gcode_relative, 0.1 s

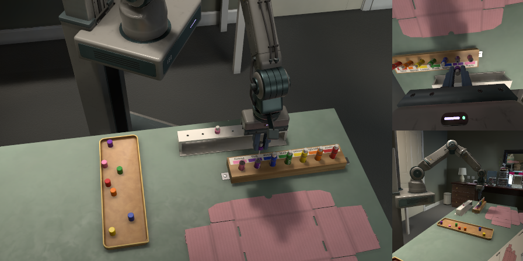R 533 -296 126, 0 0 -100, -86 -50 0, 15. Base. Camera 659 -1085 1091, -24 61 -76, 93 37 0

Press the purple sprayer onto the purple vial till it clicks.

G91 G1 X-0.1 Y-0.1 Z-1.2 A0.0 B0.0 C0.0 S0.0
